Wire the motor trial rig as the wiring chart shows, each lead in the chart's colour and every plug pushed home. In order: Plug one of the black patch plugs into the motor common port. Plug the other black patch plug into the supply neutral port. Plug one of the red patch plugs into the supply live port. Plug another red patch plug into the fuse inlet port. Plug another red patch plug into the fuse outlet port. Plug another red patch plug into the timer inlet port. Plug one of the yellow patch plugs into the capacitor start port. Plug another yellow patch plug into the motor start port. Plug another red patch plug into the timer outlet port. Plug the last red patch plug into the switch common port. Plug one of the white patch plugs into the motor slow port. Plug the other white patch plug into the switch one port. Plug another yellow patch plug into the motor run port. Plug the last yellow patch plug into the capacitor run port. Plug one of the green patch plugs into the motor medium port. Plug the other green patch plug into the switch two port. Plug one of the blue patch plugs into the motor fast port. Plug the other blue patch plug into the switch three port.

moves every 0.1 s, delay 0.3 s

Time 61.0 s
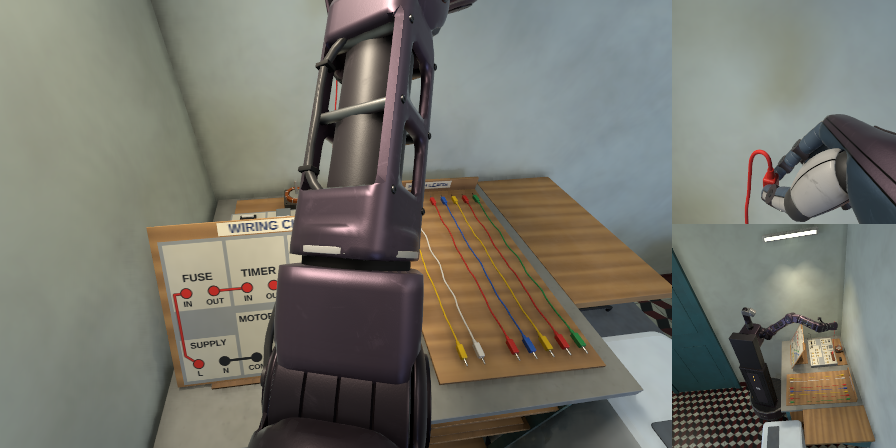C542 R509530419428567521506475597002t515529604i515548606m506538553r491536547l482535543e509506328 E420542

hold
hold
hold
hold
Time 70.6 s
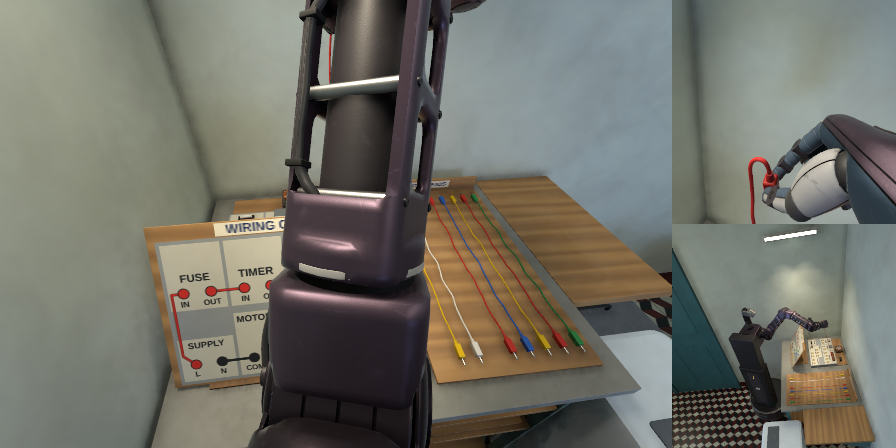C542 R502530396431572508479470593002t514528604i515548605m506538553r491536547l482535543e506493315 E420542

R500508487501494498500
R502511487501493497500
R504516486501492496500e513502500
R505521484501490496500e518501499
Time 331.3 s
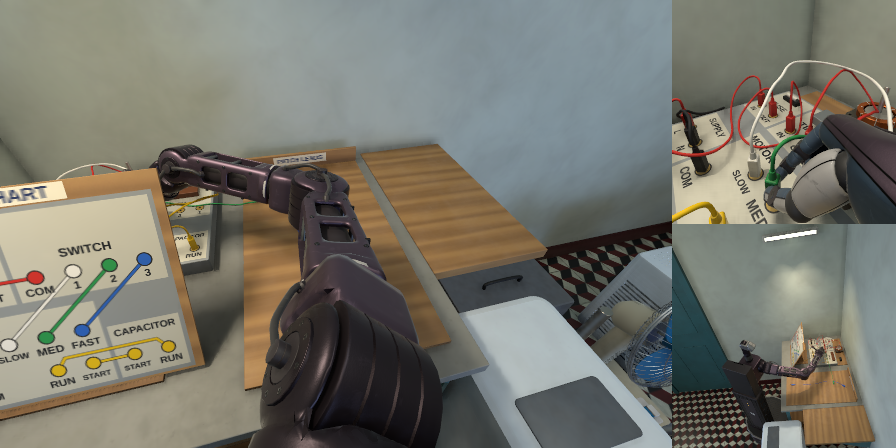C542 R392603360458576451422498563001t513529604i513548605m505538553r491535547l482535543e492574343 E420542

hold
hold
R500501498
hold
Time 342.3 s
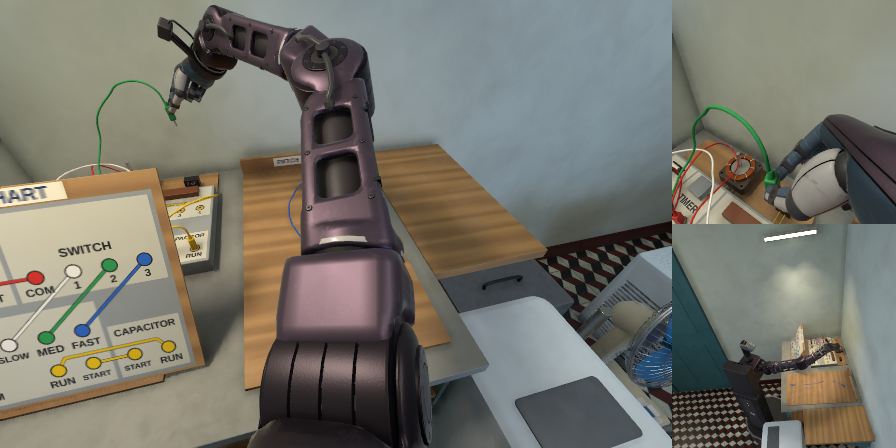C542 R415563397443577470455501589001t513530604i513549605m506538553r491536547l482535542e500533343 E420542

R500549487e504516503
R502544491
R503537494
R503530495
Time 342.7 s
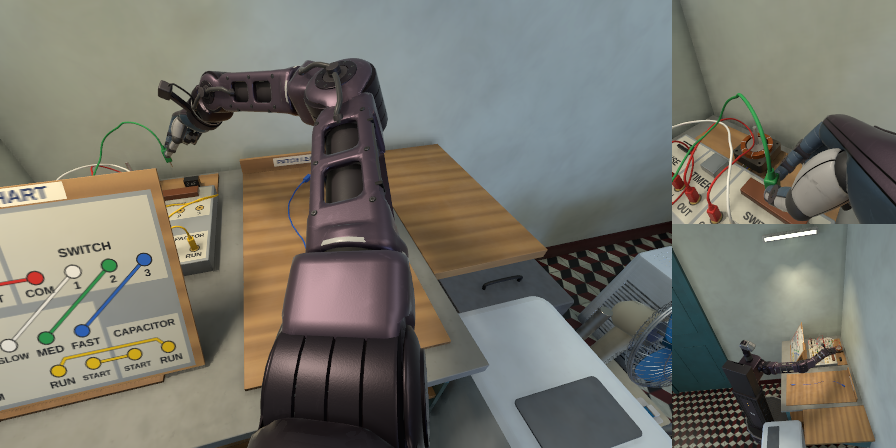C542 R412583390442576470455501589001t513530604i513549605m506538553r491536547l482535542e502539344 E420542

R503521496
hold
hold
hold
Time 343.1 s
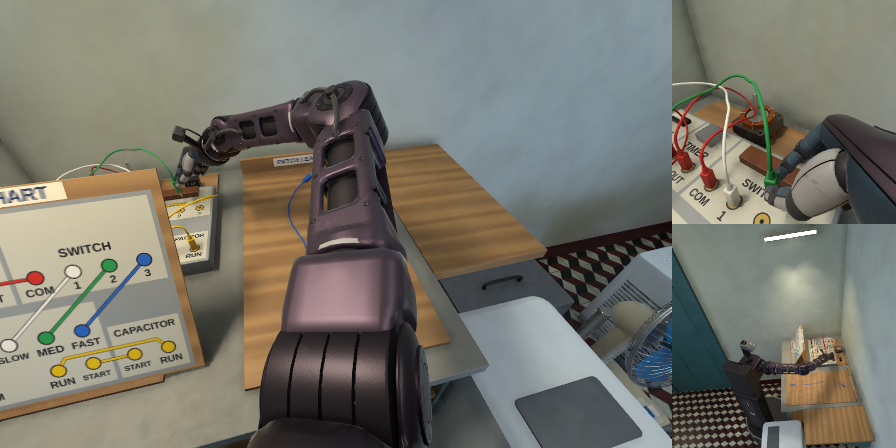C542 R413598388442576470455501589001t513530604i513549605m506538553r491536547l482535542e503545345 E420542

hold
hold
R500499498
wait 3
R495503492
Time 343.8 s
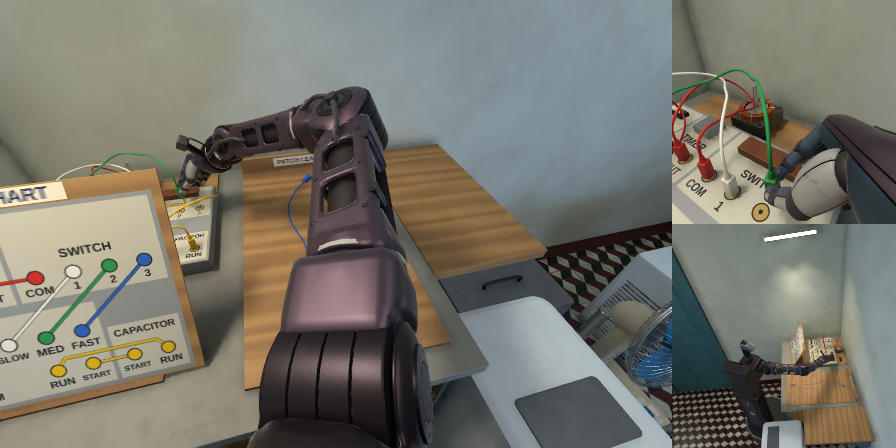C542 R413599388442576470455501589001t513530604i513549605m506538553r491536547l482535542e503545345 E420542

R491507487
R492507489
R497505495
R500504498
R501504499
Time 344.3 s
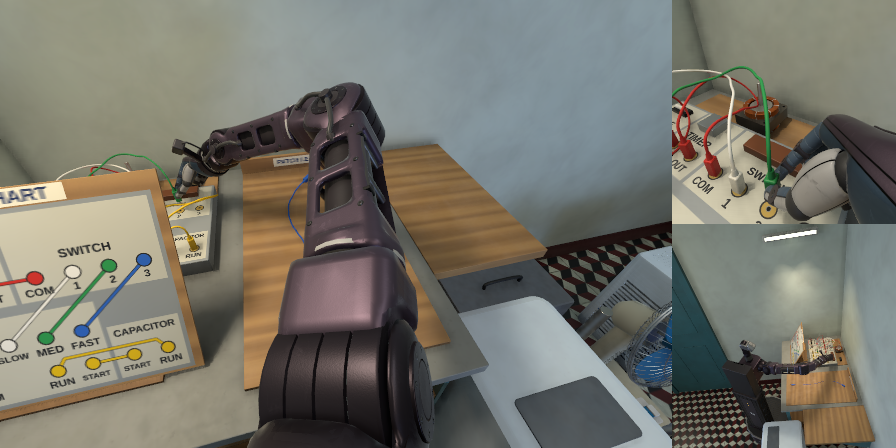C542 R411601385442576470455501589001t513530604i513549605m506538553r491536547l482535542e500543345 E420542

R501504498
R500503498
R501504498
R501504499
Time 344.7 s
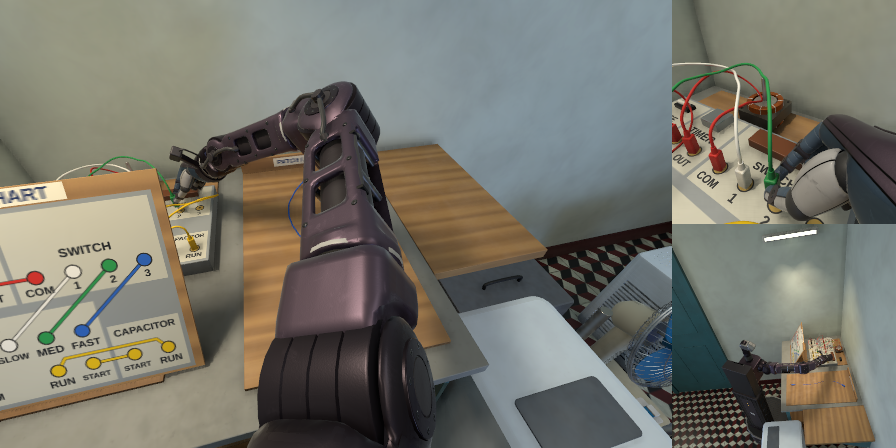C542 R411603385442576470455501589001t513530604i513549605m506538553r491536547l482535542e500544345 E420542

hold
R500502498
hold
hold
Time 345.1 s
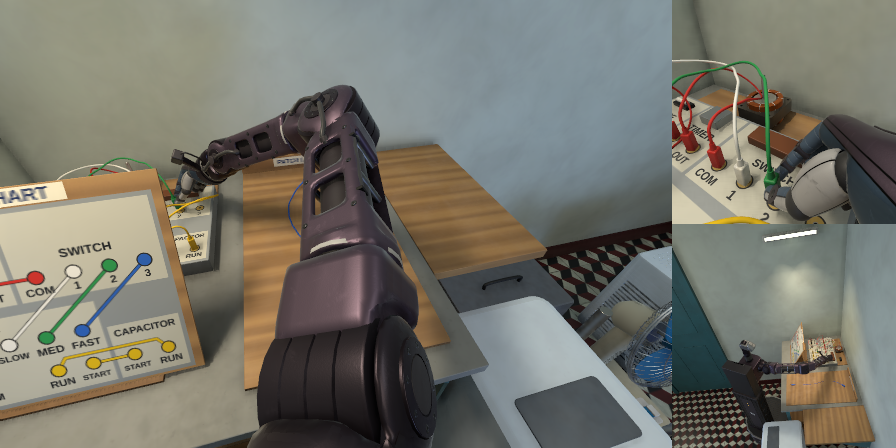C542 R411604385442576470455501589001t513530604i513549605m506538553r491536547l482535542e499545345 E420542

hold
R501503498
R500504498
R500504498
hold
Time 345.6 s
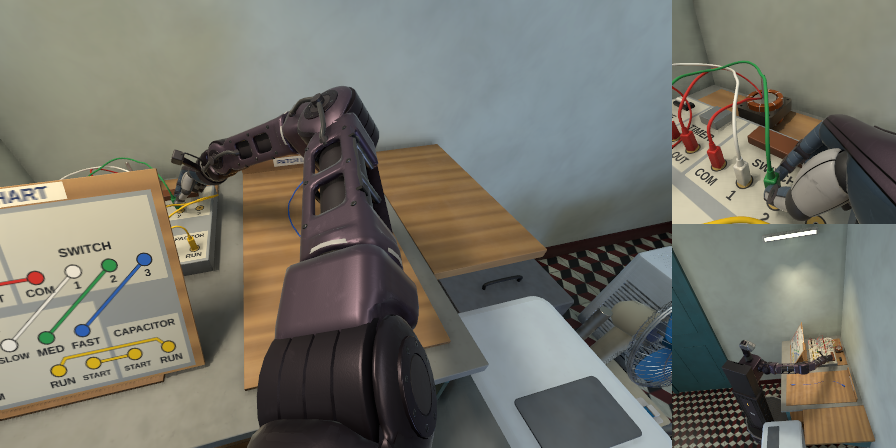C542 R411604385442576470455501589001t513530604i513549605m506538553r491536547l482535542e499545345 E420542

hold
Rt502521491i504477489r500501501
R501503498t504527487i506472485
R501506498r500501500
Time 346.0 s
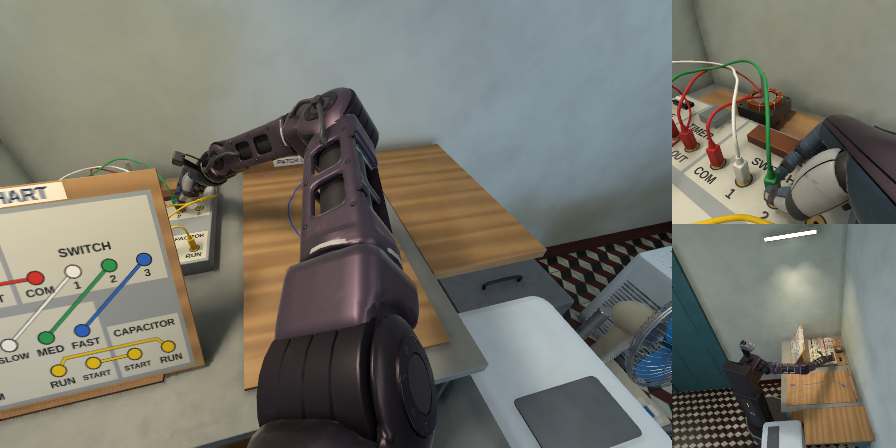C542 R411605385442576470455501589001t513530604i513549605m506538553r491536547l482535542e499546345 E420542

R501508498
R501510498t503527487
R500512498
R500513497
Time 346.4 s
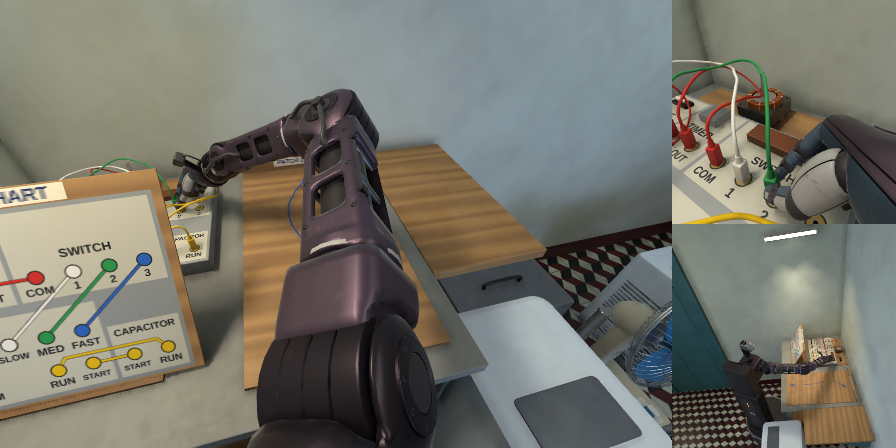C542 R411606385442576470455500589000t514530604i513549605m506538553r491537547l482535542e499546345 E420542

R500512497
R500511497
hold
hold
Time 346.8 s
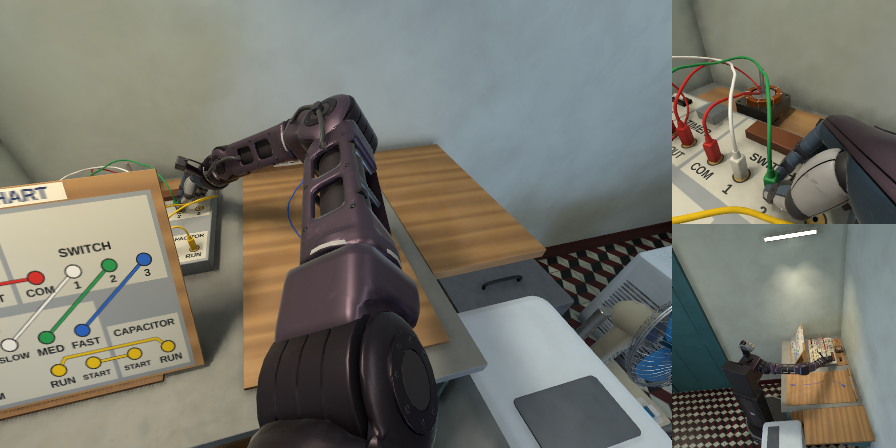C542 R410607386441575470455500589000t514530604i513548605m506538553r491537547l482535542e498548346 E420542

R500505498500500499500t501522491i504479490
R500500498500500500500t500508498i501492498
R500499498t500499500i500501500
R501498499t501497500i500503500
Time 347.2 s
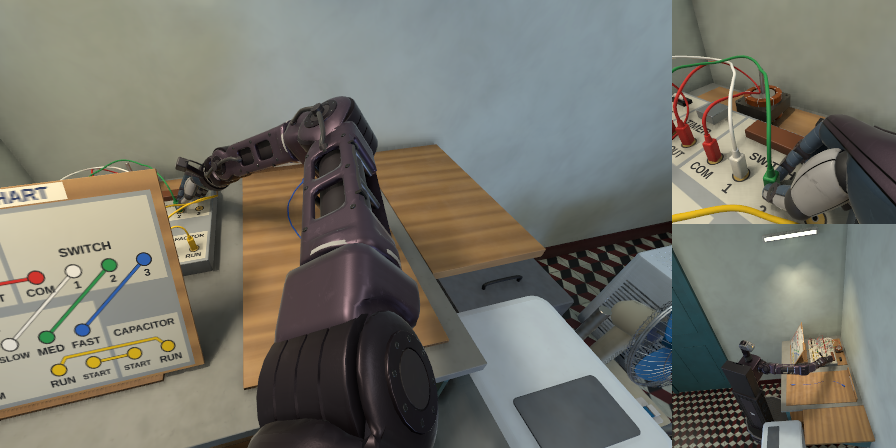C542 R411607386441575471455500589000t515530604i514548605m506538553r491537547l482535542e499548346 E420542

R505492501t501496500i500505500
R509482504t499494500i499506500m500499504r500498502l500499503
R512470504t498495500m500499503r500499503
R513463503t498497500m500499506r500499504l501498505
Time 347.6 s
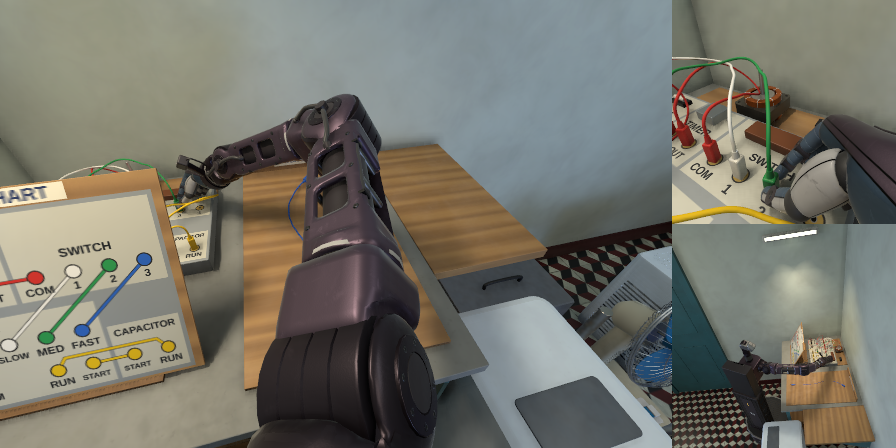C542 R412606385441575470455500589005t515527604i513551605m506538553r491537547l482535542e502547345 E420542

R517459503r500499503l500499502
R521461503499501499500t499500500r500498504
R522472499496505497500m499500502l500500501
R521483495492510495500r500500504
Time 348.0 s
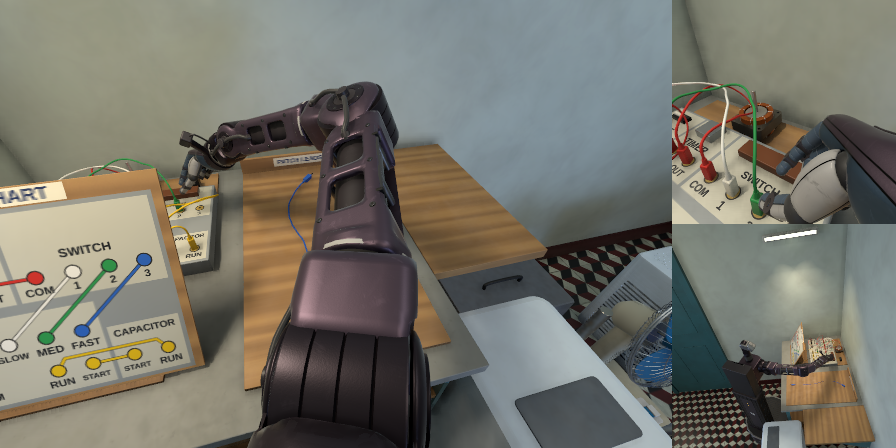C542 R417592388441575471455500589012t513522604i513556605m506536558r491535551l482533547e508541344 E420542

R519491492490512492500m500500502r500500502e496461487
R518493490489513491500m500500502l501500501
R518495489489513490500l501500501
R519497488488513490500m500500502l500500501
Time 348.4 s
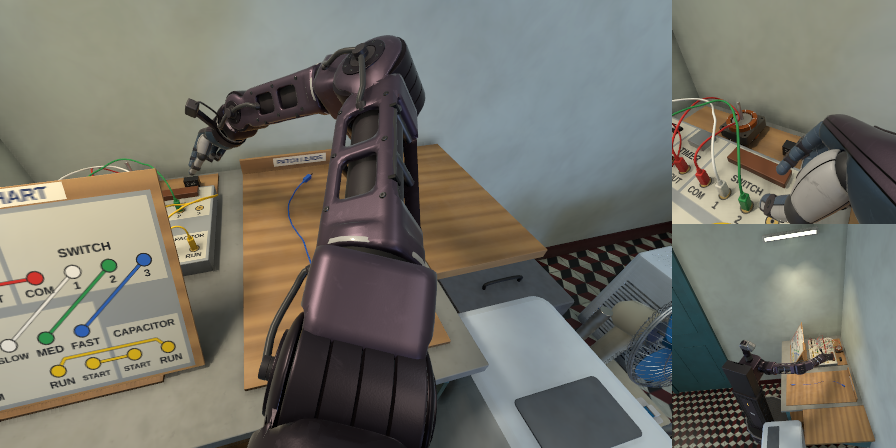C542 R426584387442576470466511593012t513522604i513557605m505536560r491534555l482533548e511526339 E420542

R521500488488512490500l500500502
R523502489488512490500
R524504489488512489500
R524507488488511488500
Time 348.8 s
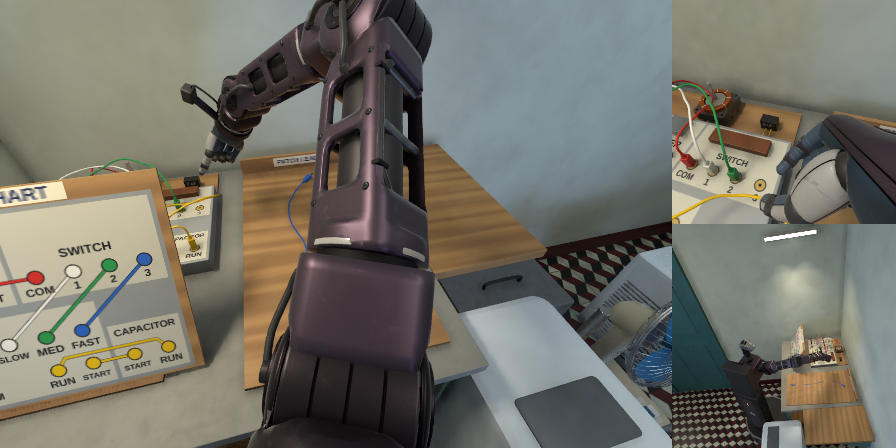C542 R434583382447578468486530595011t513522604i513557605m505536562r491533555l482533549e508514334 E420542

R525509488488511488500
R526511488489511488500
R527512488489510487500
R527514487488509487500
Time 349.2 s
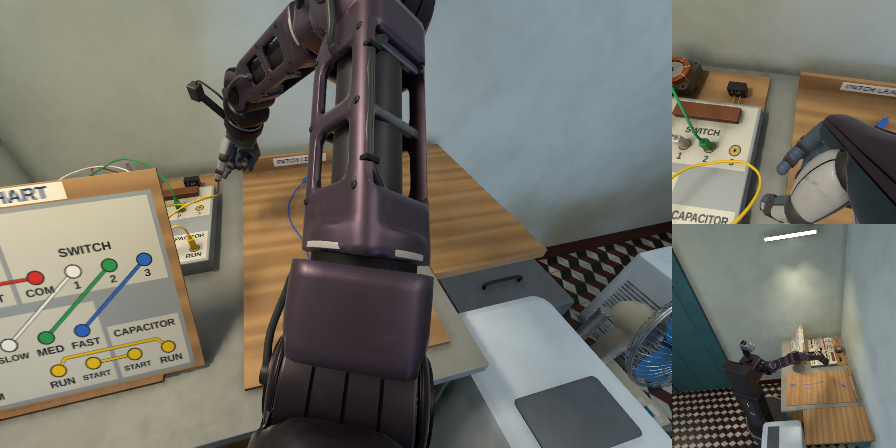C542 R445586378453580463508546589011t513522604i513557605m505536563r491533555l482533550e506508330 E420542

R527515486488509487500e490498499
R527516485489510486500e488499499
R527516484489509486500e488500500
R527517483489509486500e489502502
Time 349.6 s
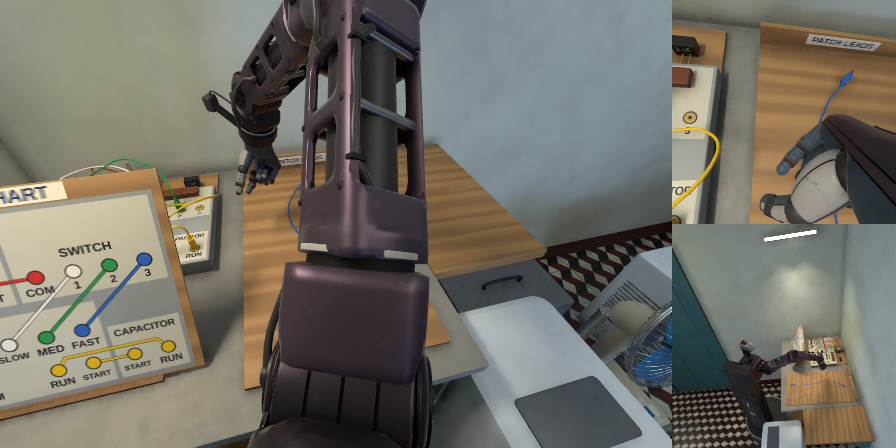C542 R456591373462581455528556578011t513522604i513557605m505536563r491533555l482533550e503506329 E420542

R527517482490509485500e488503502
R527516480490508485500e487504503
R525515479490508485500e486504502
R524514477491508484500e485505503
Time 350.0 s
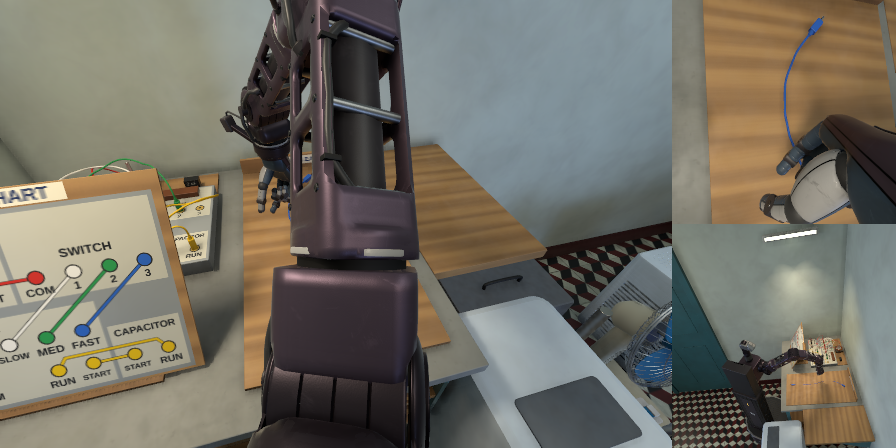C542 R468598366471580448550559563011t513522604i513557605m505536563r491533555l482533550e498506329 E420542

R524514474491508483500e484505502
R522512473492508484500e483505501
R521510470492508484500
R519507468492507483500
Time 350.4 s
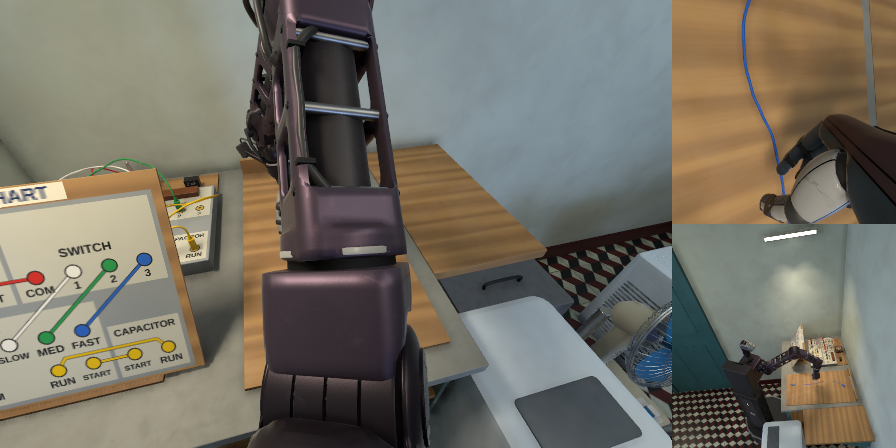C542 R478604357482578440569554549011t513522604i513557605m505536563r491533555l482533550e492508329 E420542

R516504466493507482500
R514502465494507483500e489504500
R512500463494508483500e497504502
R510498462495508483500e495503501
